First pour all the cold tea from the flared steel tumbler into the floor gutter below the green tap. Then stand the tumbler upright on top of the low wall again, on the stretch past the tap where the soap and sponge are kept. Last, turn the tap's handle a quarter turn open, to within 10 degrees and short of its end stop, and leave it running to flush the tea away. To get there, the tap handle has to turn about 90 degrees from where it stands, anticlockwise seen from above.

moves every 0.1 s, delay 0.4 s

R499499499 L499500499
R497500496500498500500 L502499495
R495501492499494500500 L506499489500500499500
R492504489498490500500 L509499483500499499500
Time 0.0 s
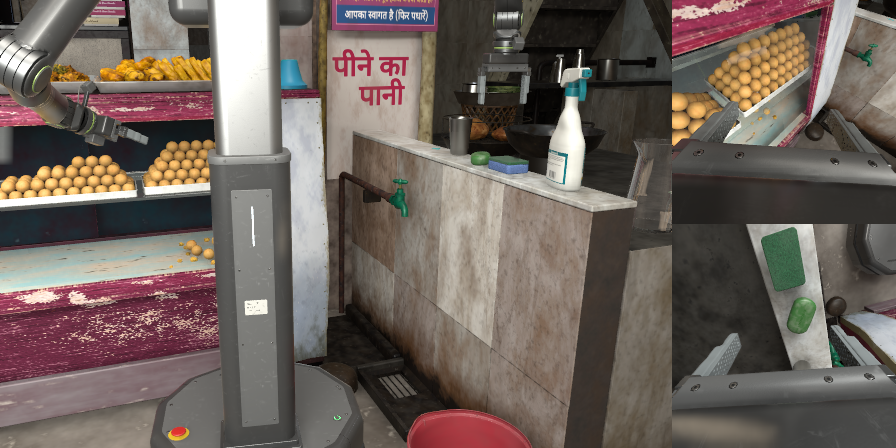C516 R612534663500600500401500483110e591426618 L362557652548541577585499447110e350507543

R490507487497486501500 L512497479500499499500
R489509485496484501500 L512496480500499499500
R489511484497483500500 L510497484
R490511486497482500500 L505498490499500499500
R490510489497482500500
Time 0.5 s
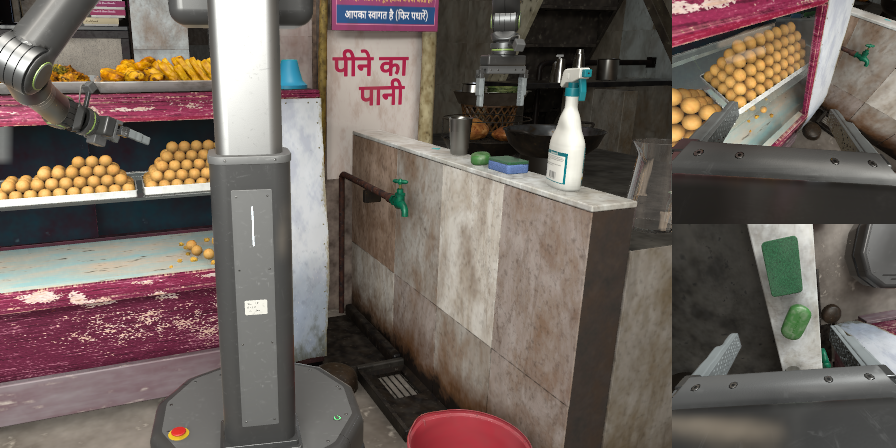C516 R610536660500600497404499472110e590424619 L365556647548541577585498448110e352506539

R489510491498482499500
R490510492498482499500 L499501500
R491510493499482499500
R492509494499483498500
R493509495500483498500
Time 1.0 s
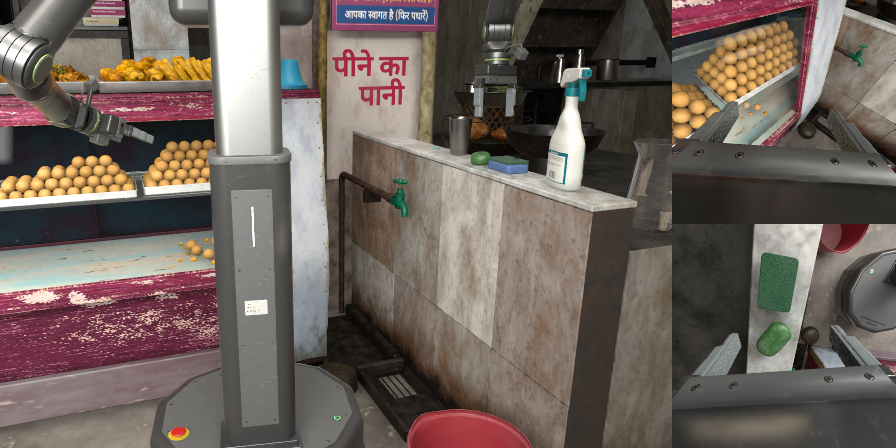C516 R605542653501600492417496444110e593433610 L369555641548542577586496449110e356503533

R493509498500482498500
R493509500500482497500
R493509502501483496500
R494509504502483496500
R494508505502483495500
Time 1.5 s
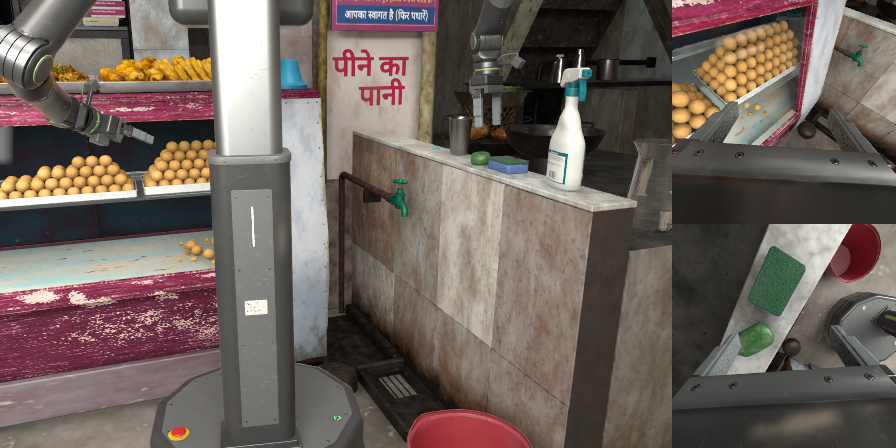C516 R600548650507599491444497417110e593441604 L369555641548542577586496449110e356503533

R494507507502483494500
R494507509502483494500
R494506511503484494500
R494505514504484493500
R495504515504485491500
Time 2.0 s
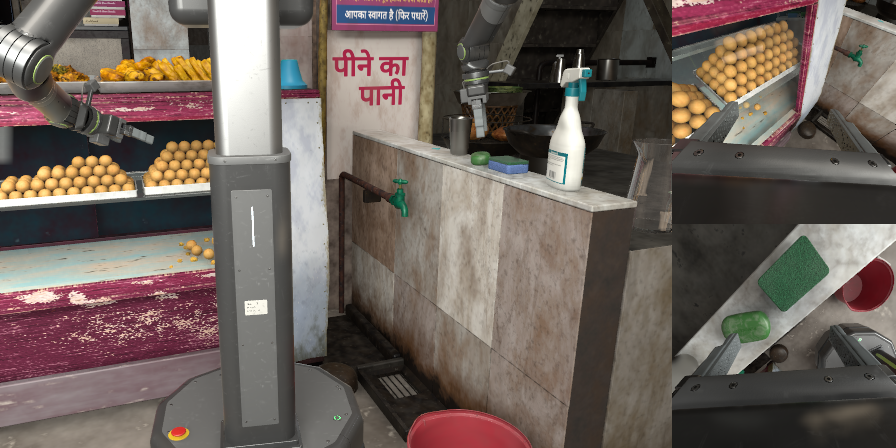C516 R597553652518598498474502403110e592452598 L369555641548542577586496449110e356503533

R495503517505485491500
R495502519505486491500
R495501520505487489500
R495499521506487488500
R495498522506487488500
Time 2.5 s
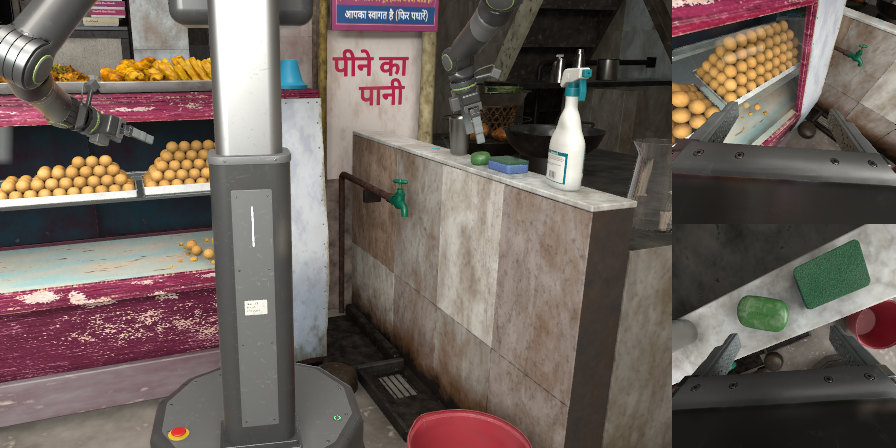C516 R595557660530595511506510401110e589465593 L369555641548542577586496449110e356503533

R495496522506489488500
R495495523507490487500
R495494523507491486500
R495493524507492485500
R494492523507492485500
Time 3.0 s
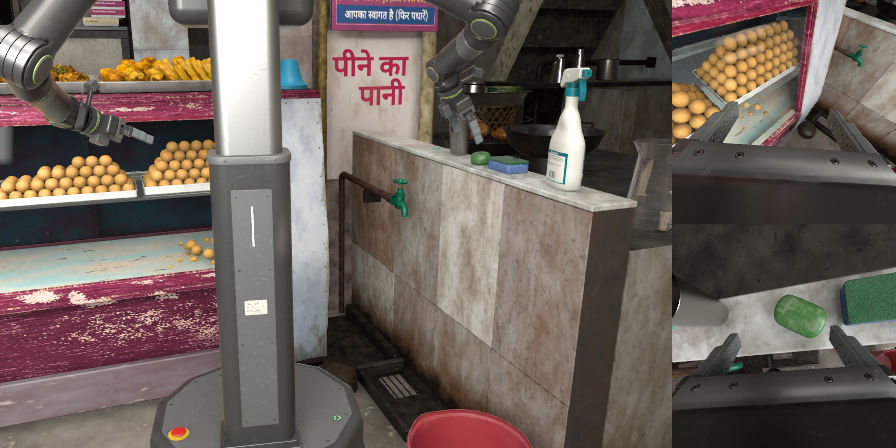C516 R593557671543586528531515406110e583480591 L369555641548542577586496449110e356503533

R494492522507493484500
R493492521507494484500
R491493521506495484500
R489495520505496483500
R487498518504496484500
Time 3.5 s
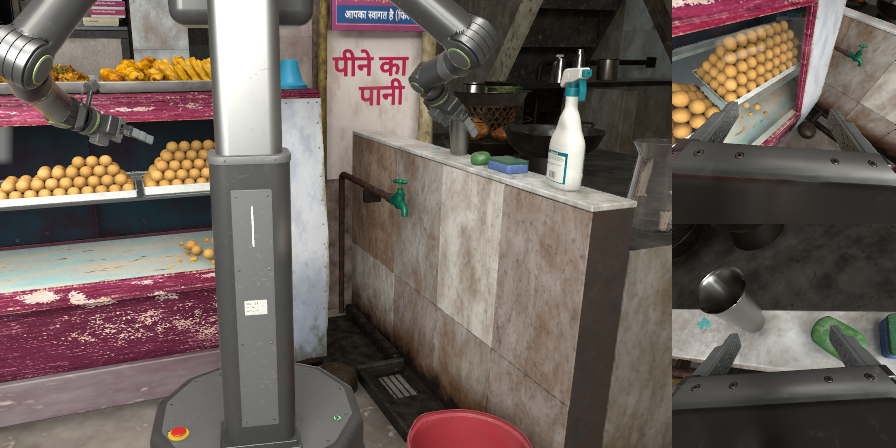C516 R590554684557568546551515415110e573496590 L369555641548542577586496449110e356503533

R487500515503496487500
R489501510502497490500
R493501505501498494500
hold
hold
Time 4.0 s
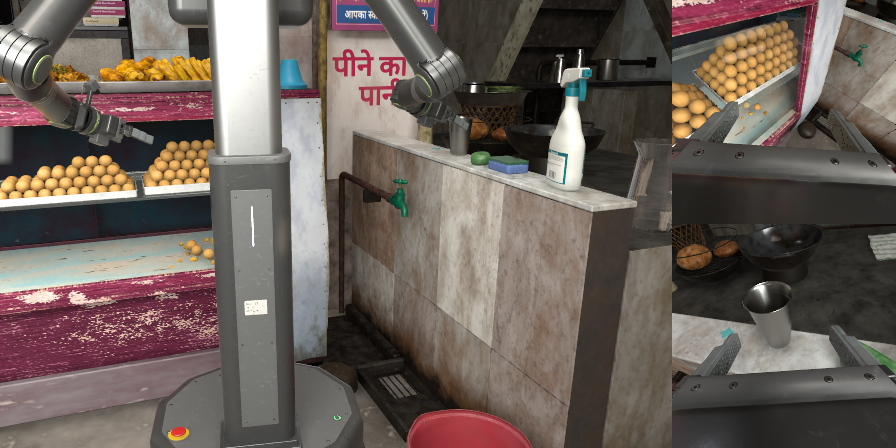C516 R584551697570541558563504422110e557512594 L369555641548542577586496449110e356503533

R500499499
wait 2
R500499499
L500499498
R500499499
L500500499
hold
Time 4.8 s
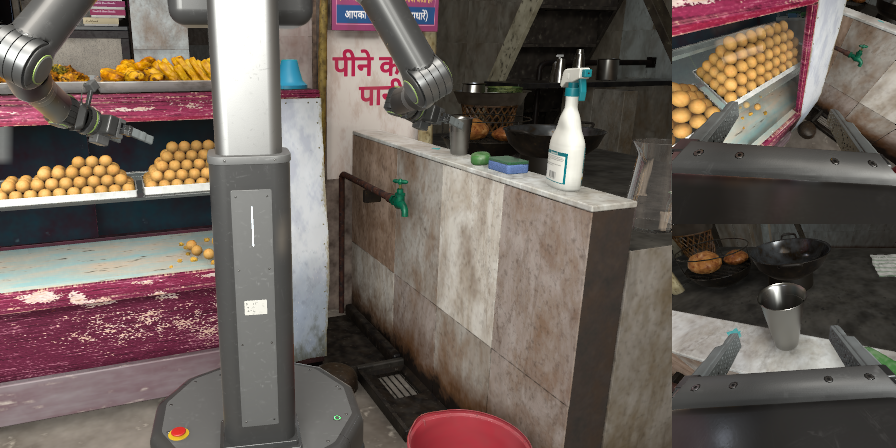C516 R581552699572535560565500424110e551517595 L369555641548542577586496449110e356503533

R501500500500500500488
R507504505
R514508512
R520512516
R523514519
R524514520
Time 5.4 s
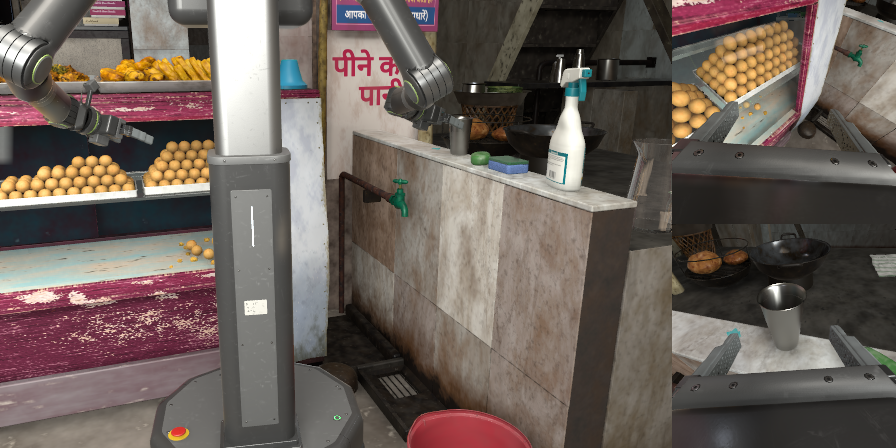C516 R582552699572535560565500424110e551516595 L369555641548542577586496449110e356503533

R522513518
R518510514
R513507510
R506503505
hold
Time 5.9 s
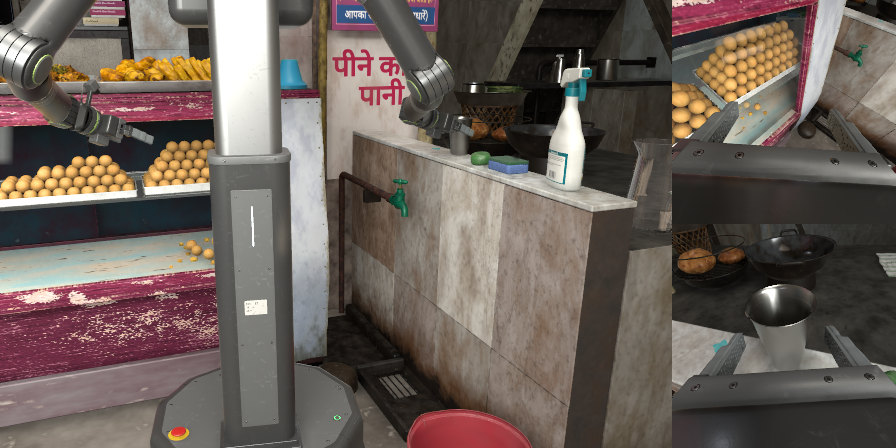C516 R594559710572535560565500424098e554516606 L369555641548542577586496449110e356503533

hold
hold
R500499499500501500460
R500500499500501500460
R499500499500500500460
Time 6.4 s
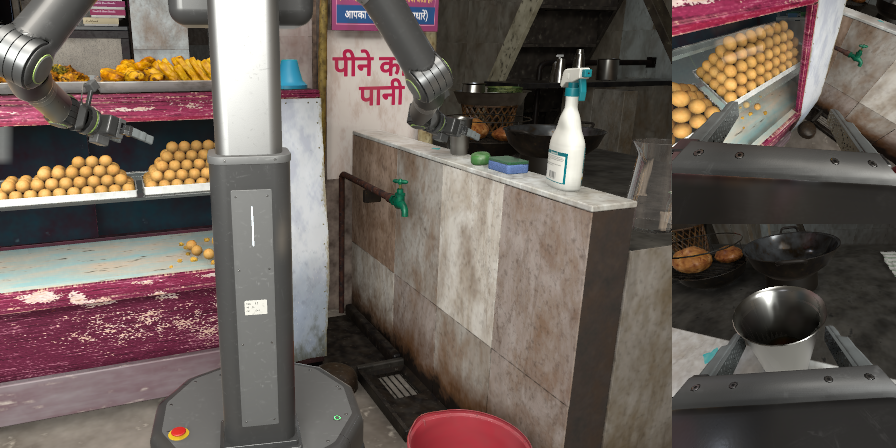C516 R599562714572535560565500424098e554515613 L369555641548542577586496449110e356503533

hold
R500498499501500500468
hold
R500499499
hold
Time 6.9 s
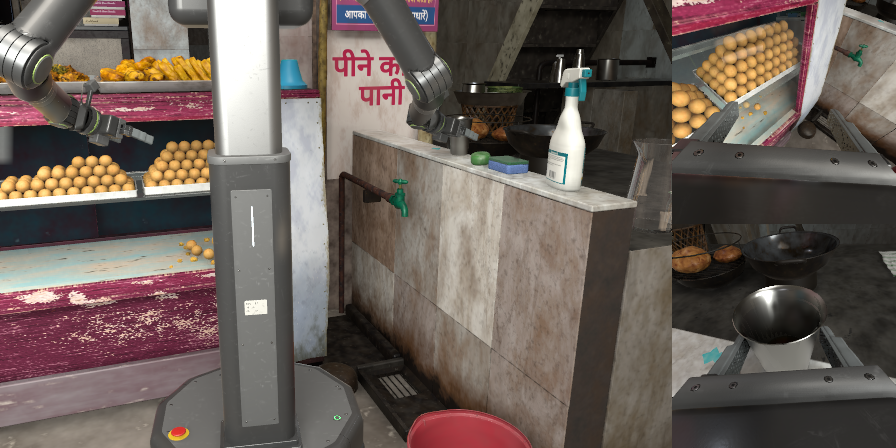C516 R599562714572535560564500423078e554515613 L369555641548542577586496449110e356503533

hold
R499493498
R499483498
R493479493
R481480486
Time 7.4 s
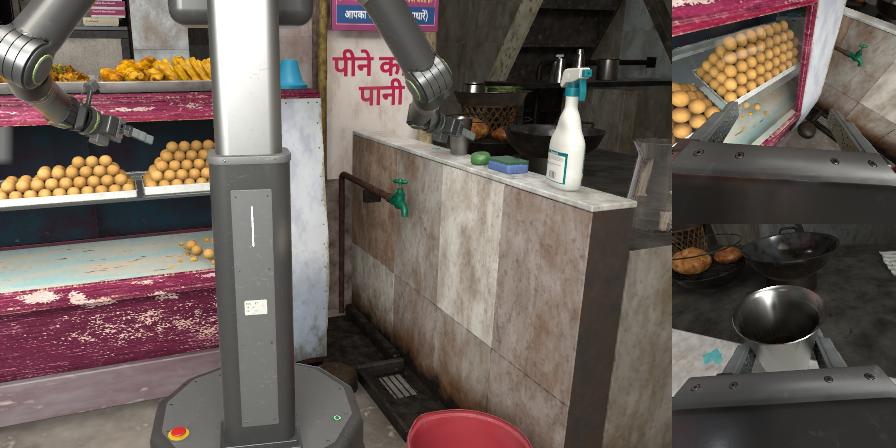C516 R599562714572534560564500423063e554515613 L369555641548542577586496449110e356503533

R470485478
R463493473
R460498470
R459499470
R459500470
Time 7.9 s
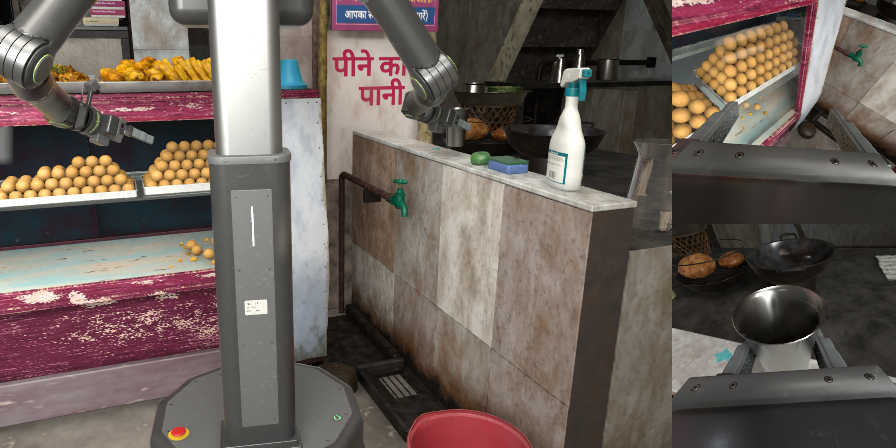C516 R593554709572535560564500423063e556514608 L369555641548542577586496449110e356503533

R459501470
R464510473
R471524477500501500500
R482538484
R495547493500502500500
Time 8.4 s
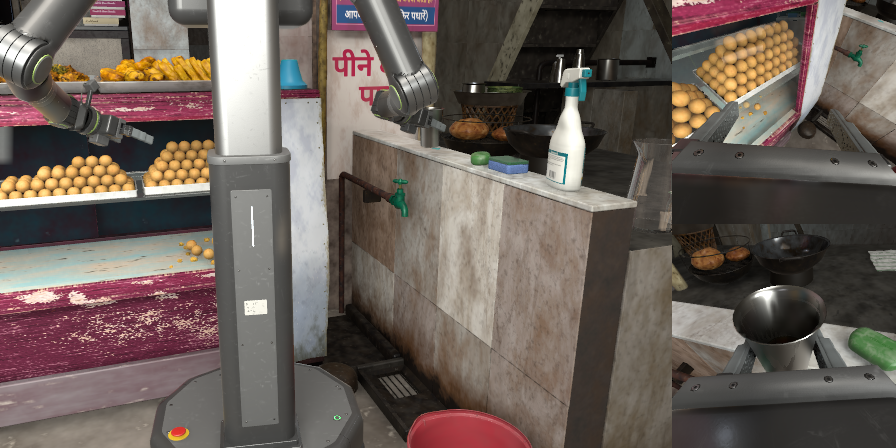C516 R570553693572535560564500423063e543520591 L369555641548542577586496449110e356503533

R503550498500502500500
R505550499500502501500
R505549499499502501500
R505545499499502500500
R503537499500502500500
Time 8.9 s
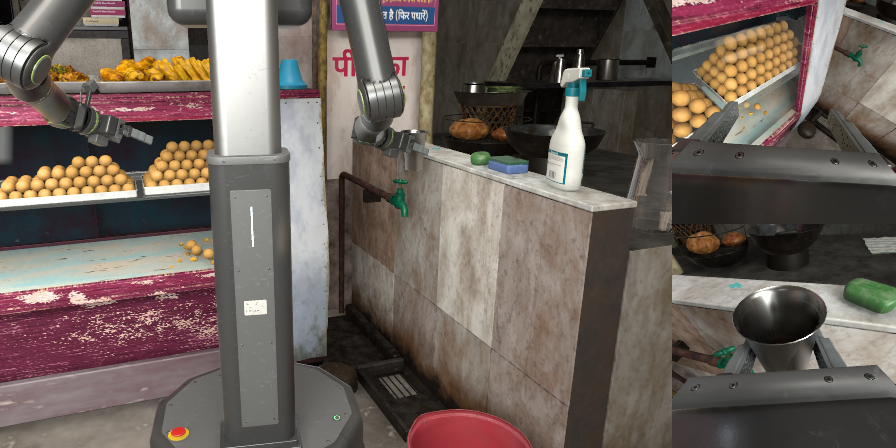C516 R560572685574534558562500422063e525525584 L369555641548541577586496449110e356503533

R502527499500502501500
R501515498
R501505498
hold
hold
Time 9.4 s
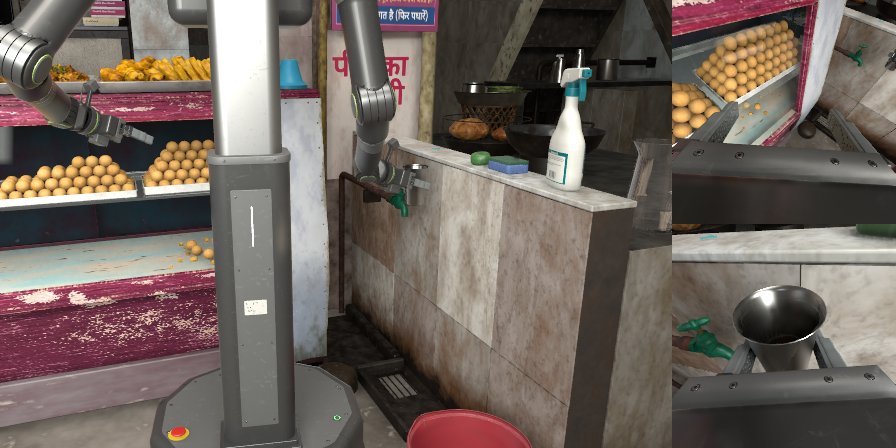C516 R562596685576534556559500419063e521528598 L369555641548542577586496449110e356503533

hold
hold
hold
R501500500
hold
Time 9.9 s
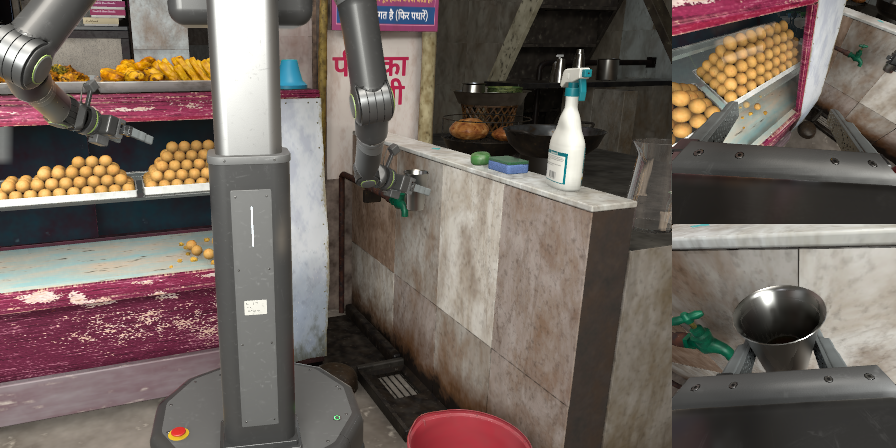C516 R562598684576535555559500419063e521529602 L369555641548542577586496449110e356503533

hold
hold
R500500499 L500500499
R500503499e500503500 L500503499e501503500
R500506500e500507500 L501506499e501507500
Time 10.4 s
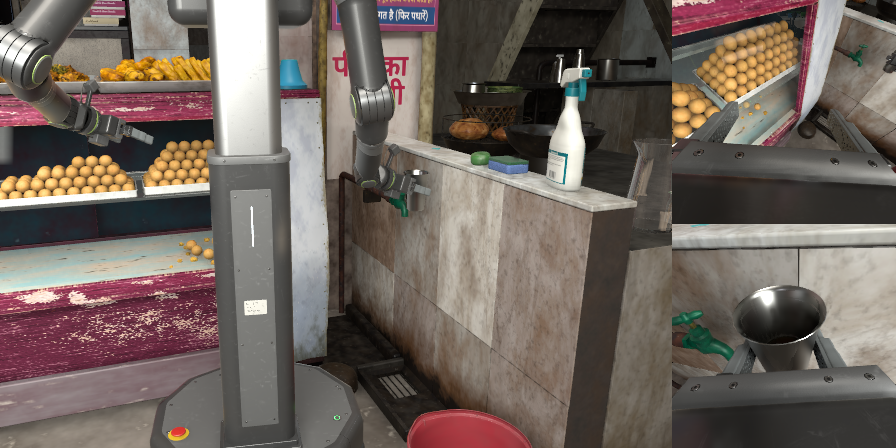C516 R563599684576535555559500419063e521529602 L369555641548542577586496449110e356503533

R500509500e500511499 L501509500e500510499
R501512500e500514499 L500512499e500513500
R501515499e500516499 L500515499e500516500
R500518499e500518500 L500518499e500518500
R500521499e499520501 L500521500e501521501
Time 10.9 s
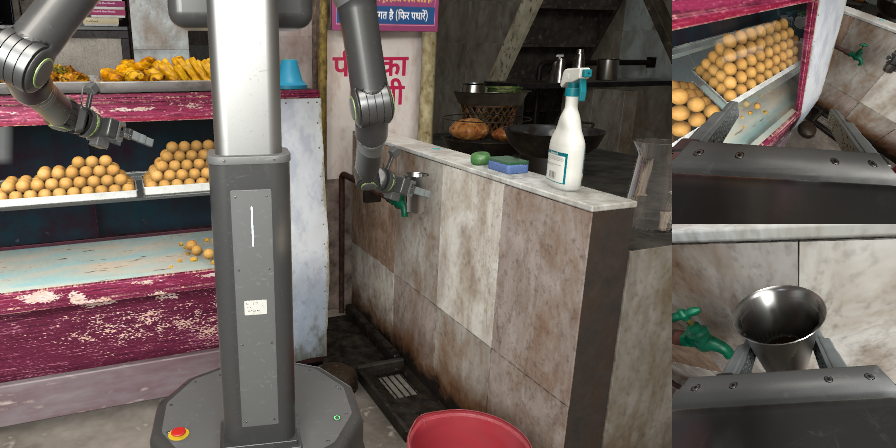C516 R563601684576535555559500419063e521530602 L369558641548542577586496449110e356505533

R500523500e499521503 L500523500e502523501
R500524500e499521504 L501524499e503523501
R500521499e499520501 L501521499e502521500
R500518499e500520499 L500518499e500519500
R500519499e500520500 L500519499e500520500
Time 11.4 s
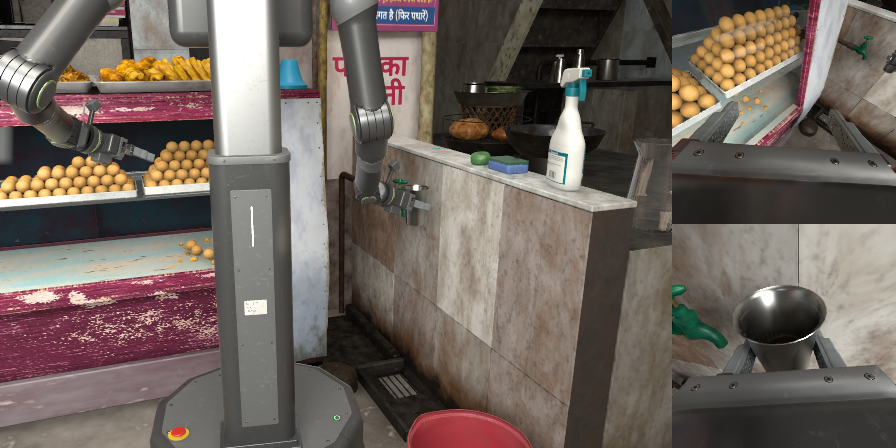C516 R563611684576534555559500419063e521539603 L369568641548542577586496449110e356514533

R500520499e500520501 L500520499e501521500
R500519500e500520500 L500519499e500519500
R500519500e500520499 L500519499e500520500
R500520499e500520500 L500520499e501521500
R501519499e500520499 L501519500e501520500
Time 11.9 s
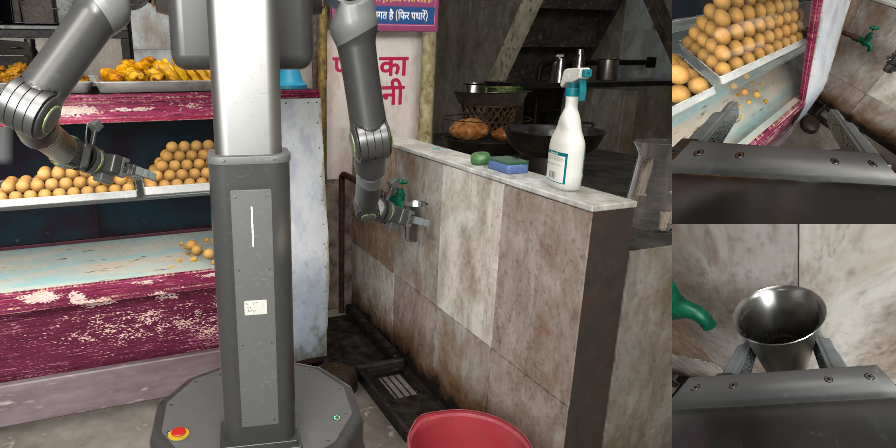C516 R563623684576534555559500419063e520551604 L369580641548541577586496449110e357526534

R501518499e500520498 L501518500e500520499
R500519499e500520499 L500519499e500520500
R500519499e500520500 L500519499e500519500
R500519500e500520500 L500519499e500519500
R500518500e500520499 L500519499e500520499
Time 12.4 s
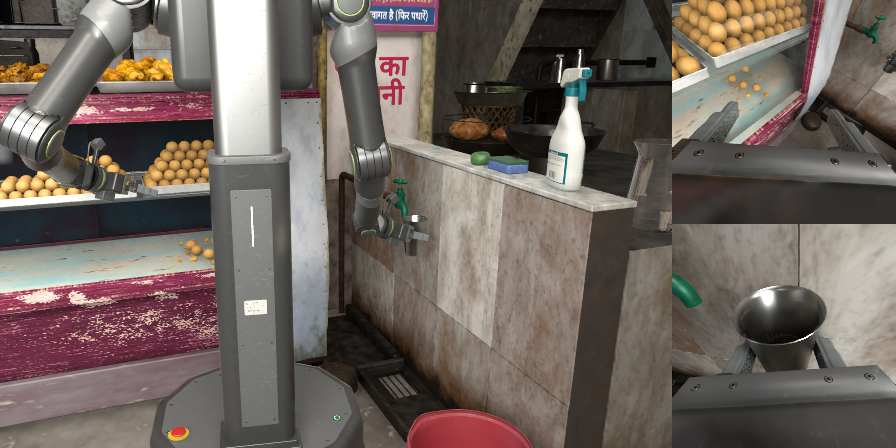C516 R563635685576535555559500419063e520562604 L369591641548541577586496449110e357537534

R500520500e500520501 L500520499e501520500
R500519499e500520499 L500518500e500519500
R500519500e500520500 L500519500e501520500
R500519499e500520500 L500520499e501520500
R500519500e500520500 L501519499e501520500
